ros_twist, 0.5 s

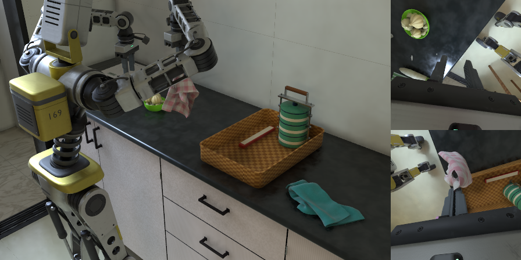R 424 -135 368, 0 0 -100, 100 -8 0, 2. L 428 192 254, 0 1 -100, -94 -34 0, 36. Base. Camera -656 -1284 962, 62 62 -48, 70 -71 -2

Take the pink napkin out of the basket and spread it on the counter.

right_twist: {linear: {x: 0.001, y: -0.001, z: -0.001}, angular: {x: 0.00, y: 0.00, z: 0.00}}
right_gripper: {position: 0.004}
left_twist: {linear: {x: 0.000, y: 0.000, z: 0.000}, angular: {x: 0.00, y: 0.00, z: 0.00}}
left_gripper: {position: 0.036}
cmd_vel: {linear: {x: 0.001, y: 0.000}, angular: {z: 0.001}}
